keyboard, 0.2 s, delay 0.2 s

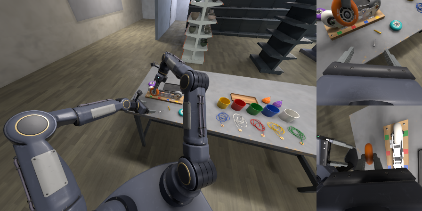R -19 495 617, -37 91 -18, 34 32 89, 23. L -62 555 488, 58 65 49, 64 1 -77, 92. Camera 651, 0 74 67, 100 0 0

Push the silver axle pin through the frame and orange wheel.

R> d15 f1 w22 i6 q2 l3 x13 L> d20 f12 w9 e2 x60
